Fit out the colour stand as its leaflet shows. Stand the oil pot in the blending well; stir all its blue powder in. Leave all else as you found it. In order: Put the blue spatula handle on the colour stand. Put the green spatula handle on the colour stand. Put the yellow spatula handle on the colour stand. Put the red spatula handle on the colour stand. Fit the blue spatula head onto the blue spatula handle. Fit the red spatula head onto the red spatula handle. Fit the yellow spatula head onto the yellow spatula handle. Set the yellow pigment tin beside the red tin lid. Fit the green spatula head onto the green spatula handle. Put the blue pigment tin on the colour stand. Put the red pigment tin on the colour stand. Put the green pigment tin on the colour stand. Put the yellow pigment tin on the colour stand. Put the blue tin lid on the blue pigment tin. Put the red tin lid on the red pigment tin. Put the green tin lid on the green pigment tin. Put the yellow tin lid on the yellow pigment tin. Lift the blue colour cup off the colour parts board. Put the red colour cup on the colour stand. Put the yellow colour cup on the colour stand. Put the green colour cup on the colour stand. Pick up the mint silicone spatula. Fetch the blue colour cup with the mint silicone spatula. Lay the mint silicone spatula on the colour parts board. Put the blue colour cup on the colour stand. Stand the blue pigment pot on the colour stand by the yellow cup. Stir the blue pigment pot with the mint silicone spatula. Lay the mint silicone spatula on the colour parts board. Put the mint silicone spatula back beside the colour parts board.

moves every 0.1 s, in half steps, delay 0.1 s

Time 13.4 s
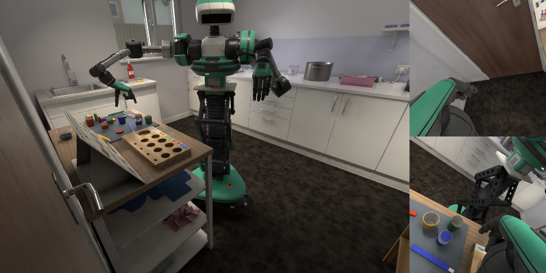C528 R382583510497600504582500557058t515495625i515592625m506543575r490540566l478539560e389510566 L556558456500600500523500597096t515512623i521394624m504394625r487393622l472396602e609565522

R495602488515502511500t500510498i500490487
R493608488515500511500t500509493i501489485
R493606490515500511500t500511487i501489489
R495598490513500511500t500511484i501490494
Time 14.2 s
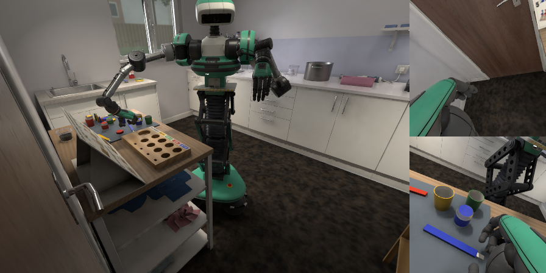C528 R381617508487597520583500556020t516521607i517569608m506543575r490540566l478539560e398527544 L556558455500600500523500597096t515512623i521394624m504394625r487393622l472396602e609565522

R500506498t500502500i500499500m500500499r500501500l500501500
Ri500501501m500500501
R500500500t501501500r500500501l500500501
hold
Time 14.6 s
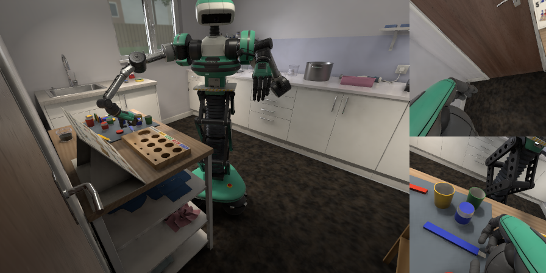C528 R381618508486597520583500556017t517524607i517568608m506543574r490541566l478539560e399527543 L556558455500600500523500597096t515512623i521394624m504394625r487393622l472396602e609565522

hold
hold
R506502506
R511506509
R511512513502502500500
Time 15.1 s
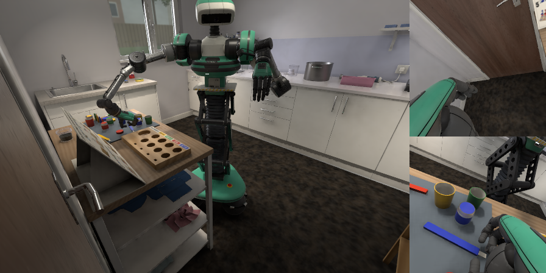C528 R381618508486597520583500556016t517525606i517569608m506543575r490541566l479539560e398527544 L556558455500600500523500597096t515512623i521394624m504394625r487393622l472396602e609565522

R509516511
R507524510
R504526504
R502524502
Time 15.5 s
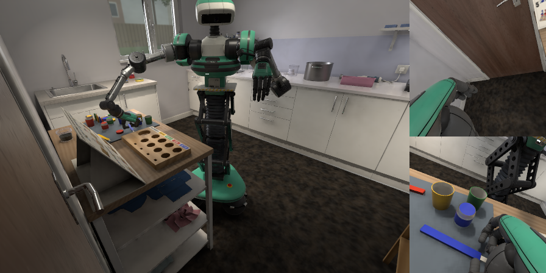C528 R383622510486597521583500555016t517525606i517569608m506543575r490541566l479539560e398529545 L556558455500600500523500597096t515512623i521394624m504394625r487393622l472396602e609565522

R502518500
R500514500
R500510500
hold
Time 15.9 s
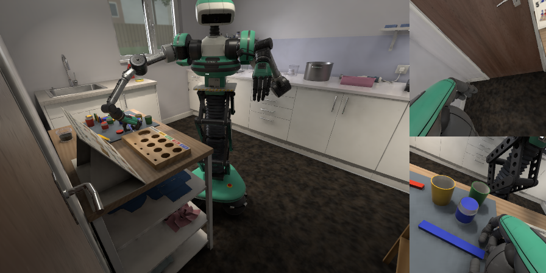C528 R383625511487597521583500555016t517525606i517569608m506543575r490541566l479539560e399531544 L556558455500600500523500597096t515512623i521394624m504394625r487393622l472396602e609565522

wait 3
R500502500
hold
R500502500
R500504502t500505500i500495500
hold
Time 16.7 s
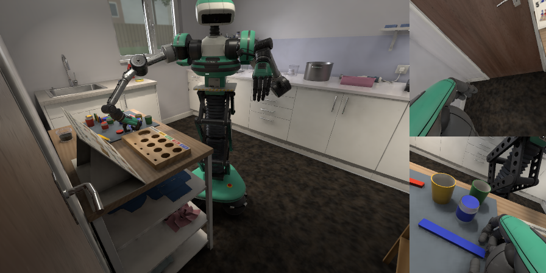C528 R383626510486597521583500555016t517525606i517568608m506543575r490541566l479539560e400532543 L556558455500600500523500597096t515512623i521394624m504394625r487393622l472396602e609565522

hold
Ri501495500
Ri501495500
hold
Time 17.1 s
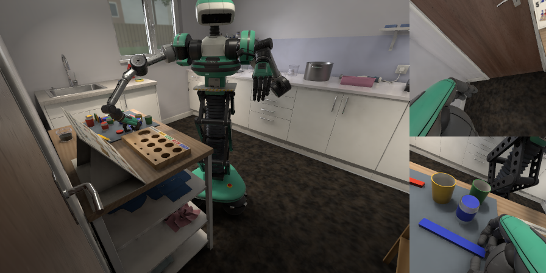C528 R383626510486597520583500555009t518528606i518562608m506543574r490541566l479539560e400532543 L556558455500600500523500597096t515512623i521394624m504394625r487393622l472396602e609565522

Rt500504500i500495500
Ri500495500
Rt500504500i500495500
Rt500504500i501495500
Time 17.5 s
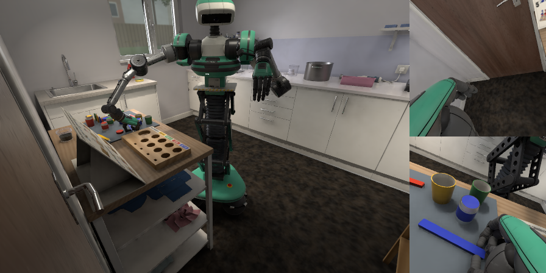C528 R383626511486597520583500555005t518531606i518558608m506543574r490541566l479539560e400532543 L556558455500600500523500597096t515512623i521394624m504394625r487393622l472396602e609565522

Rt500501500i500499500
R498504500t500503499i501497498m500500498r500500499l500500499
Rt500506497i501494496m500500497r500500497l501500497
hold
Rt500506497i501492496m500500497r500500497
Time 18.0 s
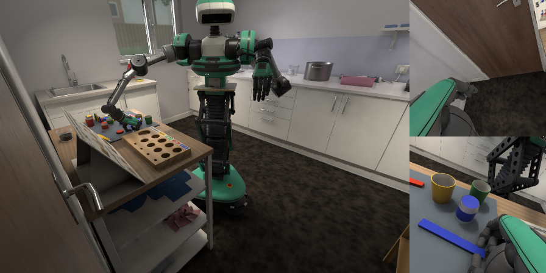C528 R383626510487597521583500555003t518533606i519558608m506544572r490541564l479539558e400532543 L556558455500600500523500597096t515512623i521394624m504394625r487393622l472396602e609565522

Rm500500497r500500497l501500498
Rm500500497l500500498
hold
Rm500500497r500500497l500500498
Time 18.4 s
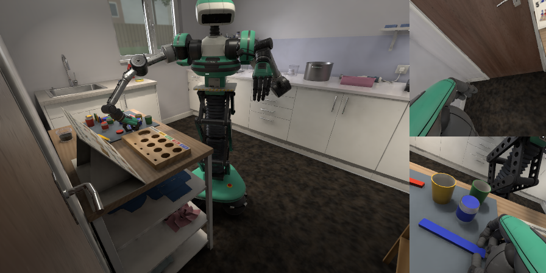C528 R383626511487597521583500555003t518533606i518558608m506544569r490540561l479539555e400532543 L556558455500600500523500597096t515512623i521394624m504394625r487393622l472396602e609565522

hold
Rm500500497l500501498
Rm500500497r500501498l500501498
hold
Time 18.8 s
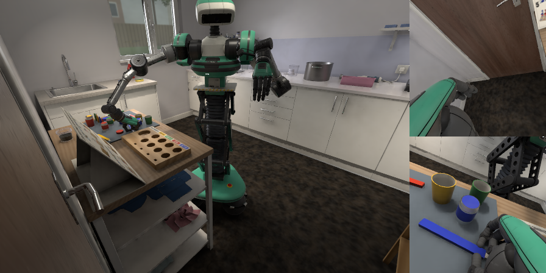C528 R383626511487597521583500555003t518533606i518558608m506544565r490541558l479540553e400532543 L556558455500600500523500597096t515512623i521394624m504394625r487393622l472396602e609565522

R500500500
R500484500m500501498r499501499l500501499
R500460500498502500500
R502430502496504500500t500503498i501494497r499501499l500501499
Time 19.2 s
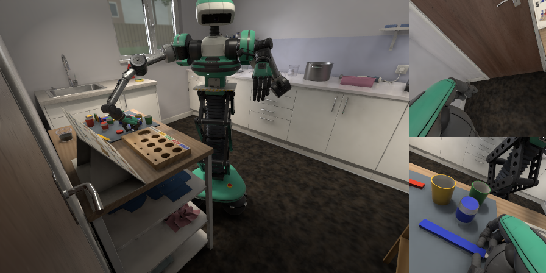C528 R383623510486597520583500555003t518533606i518558608m506544563r490542557l478541552e398529545 L556558455500600500523500597096t515512623i521394624m504394625r487393622l472396602e609565522

R506410502492506501500r500501499
R526406496480514501500t500502499i501495498m500500501r500501500e459432581
R549412489468522504500i501494497l500500501
R575430475460526505500t500503498i501493497
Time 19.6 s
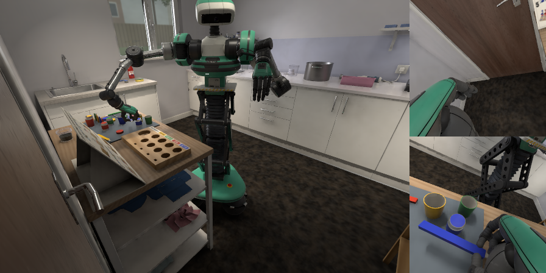C528 R388605509486599508588509547003t518533606i518558608m506545563r490543556l478542551e390517561 L556557455500600500523500597096t515512623i521394624m504394625r487393622l472396602e609564522

R588448464458528505500t500504498i501493496l501500500
R589460448458528503500t500505497i501492496r500500499
R584464434458528503500i502491495m500500499l500500499
R575468423458526503500
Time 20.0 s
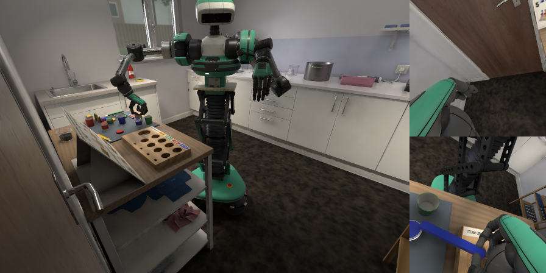C528 R405596499482597483594522525003t518533606i518558608m506545563r490543556l478542551e387514575 L556558455500600500523500597096t515512623i521394624m504394625r487393622l472396602e609564522

R569470417458526505500
R562470414458528505500r500501500
R560472412458528505500
R558472410456528505500e502490470
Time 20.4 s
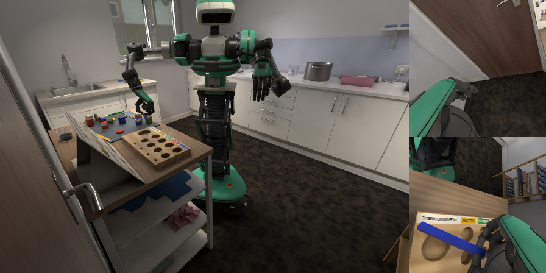C528 R418589481473588461596529499003t518533606i519558608m506545563r490543556l478542551e387514574 L556558455500600500523500597096t515512623i521394624m504394625r487393622l472396602e609564522

R556474406456526505500
R552474404456526505500
R550476403458528505500
R548476401456528507500
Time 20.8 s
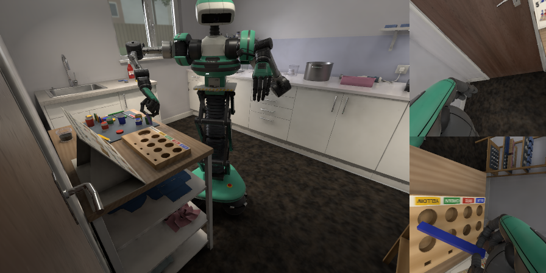C528 R428583462461573444592528473003t518533606i519558608m506545563r490543556l478542551e389512565 L556558455500600500523500597096t515512623i521394624m504394625r487393622l472396602e609564522

R543476397456526507500
R537480395456526507500
R533482392456526507500
R529488390454526507500
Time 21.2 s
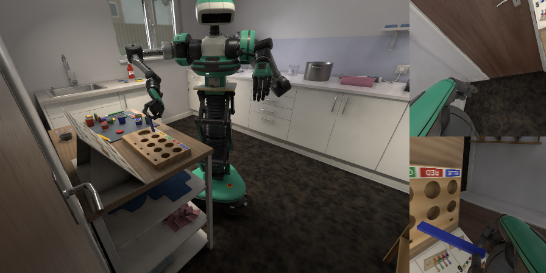C528 R436578441447554434584521449003t518533606i519558608m506545562r490543556l478542551e394519549 L556558455500600500523500597096t515512623i521394624m504394625r487393622l472396602e609564522

R525496388454526507500
R521520398458526507500
R518540415462524506500e572580435
R515550447470516504500e559566458
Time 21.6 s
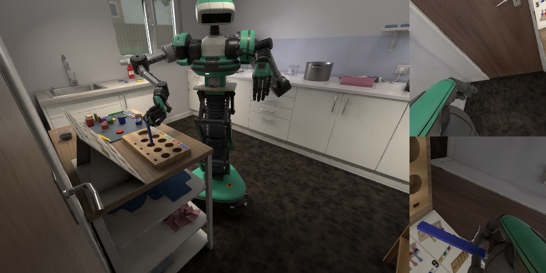C528 R440579420434533433573506432003t518533606i519558608m506545562r490543556l478542551e407533535 L556558455500600500523500597096t515512623i521394624m504394625r487393622l472396602e609564522

R508544475480510503500
R502532494488506503500
R500522498t500504498i501493496
Rt500502499i500495497
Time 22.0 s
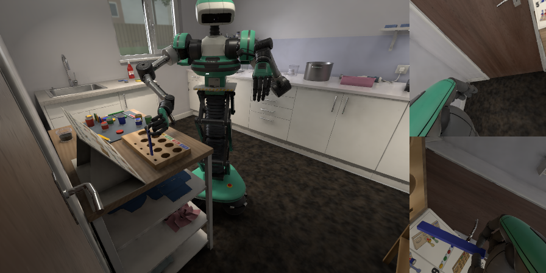C528 R441585417430526433569500427003t518533606i519558608m506545562r490543556l478542551e413540532 L556558455500600500523500597096t515512623i521394624m504394625r487393622l472396602e609564522

R502506500t500501499m500500501r500499501l501500501
R500504500m500500502
Rm500500503r500499502l501499502
hold
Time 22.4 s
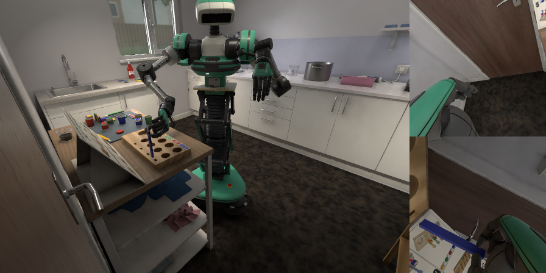C528 R441586417430526433569500428003t518533606i518558608m506545564r490542557l478541552e413541532 L556558455500600500523500597096t515512623i521394624m504394625r487393622l472396602e609564522

R500498500498502500500
hold
R500500500500500500500
hold
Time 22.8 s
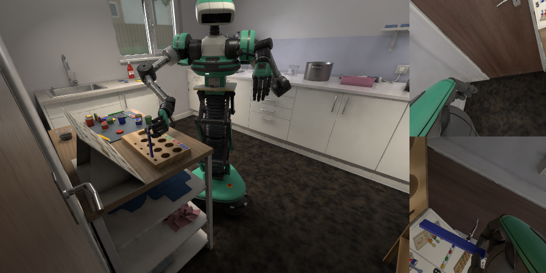C528 R441586417430525434569500427003t518533606i518558608m506545565r490542558l478541553e413541532 L556558455500600500523500597096t515512623i521394624m504394625r487393622l472396602e609564522

hold
R502500502
R504504502504500500500
R508508501506500498500
R508508501506500498500
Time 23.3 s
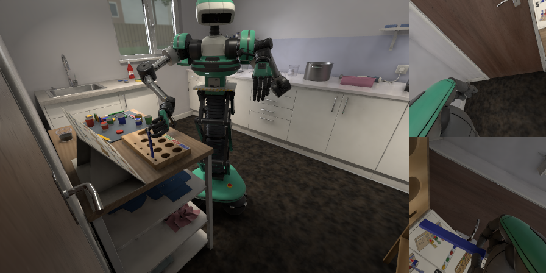C528 R442587417430527434569501427003t518533606i518558608m506545565r490542558l478541553e413541532 L556558455500600500523500597096t515512623i521394624m504394625r487393622l472396602e609564522

R508510501506500498500
R506510502506500500500
R504510502504500500500
R502510502
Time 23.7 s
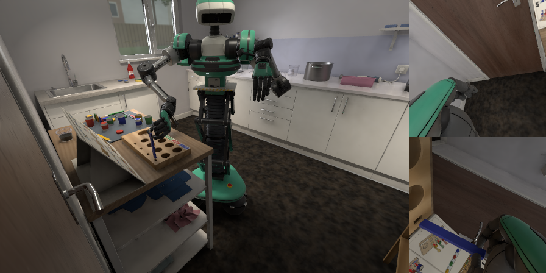C528 R443589417430530435569503427003t518533606i518558608m506545565r490542558l478541553e414541531 L556558455500600500523500597096t515512623i521394624m504394625r487393622l472396602e609564522

R502510500
R500508500
R500506500
R500506500
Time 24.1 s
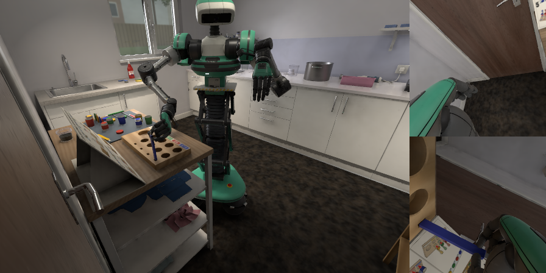C528 R443591417430530435569503427003t518533606i518558608m506545565r490542558l478541553e415542531 L556558455500600500523500597096t515512623i521394624m504394625r487393622l472396602e609564522

R500508500
R500510500
R500512502
R502512502
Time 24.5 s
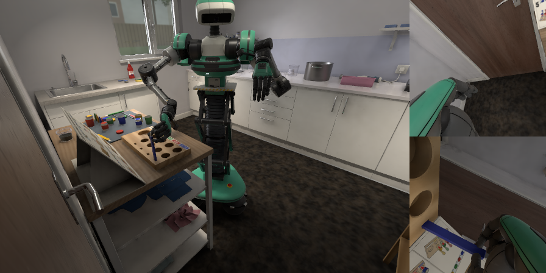C528 R443593417430530435569503427003t518533606i518558608m506545565r490542558l478541553e415543531 L556558455500600500523500597096t515512623i521394624m504394625r487393622l472396602e609564522

R500512500
R500510500
R500510500
R500512500
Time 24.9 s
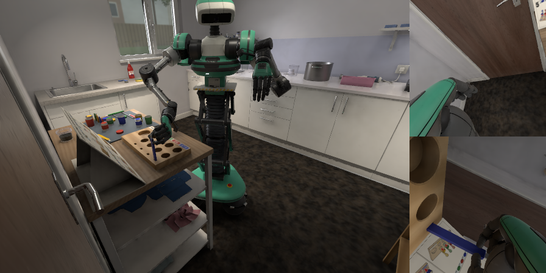C528 R443596417430530435569503427003t518533607i518558608m506545565r490542558l478541553e416544531 L556558455500600500523500597096t515512623i521394624m504394625r487393622l472396602e609564522

R500512500
R500512502
R500510502
R500498500t499502499i501494497
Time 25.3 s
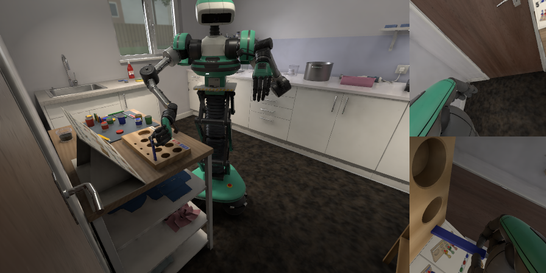C528 R443598417430530435569503427003t518533606i518558608m506545565r490542558l478541553e417545531 L556558455500600500523500597096t515512623i521394624m504394625r487393622l472396602e609564522

hold
Rm500500499r500500499l500501499
hold
hold
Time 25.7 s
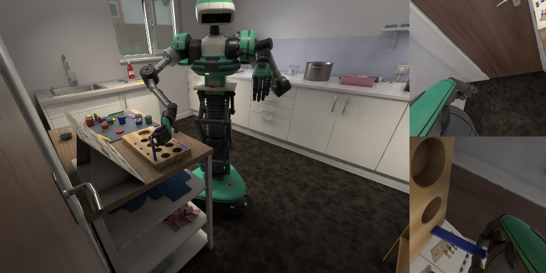C528 R443597417430530435569503427003t517533607i518558608m506545565r490542558l478542552e417545531 L556558455500600500523500597096t515512623i521394624m504394625r487393622l472396602e609564522

hold
R500500502i501495497m500500499
R500502500t500501499i500498499
R500502500t500499500i500501500m500500501
Rm500500501
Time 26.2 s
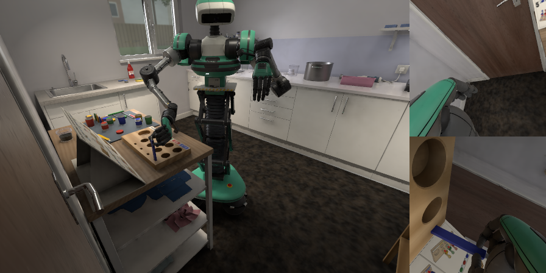C528 R443597417430530435569503427003t517533607i518558608m506545564r490542557l478542552e417545531 L556558455500600500523500597096t515512623i521394624m504394625r487393622l472396602e609564522

Rt500497500i500502500
R502498502t500497500i500502500
R509486511500504498500t500495501i499505499r500500501
R512470525498510496500t500498500m500499504r500500502l500498504
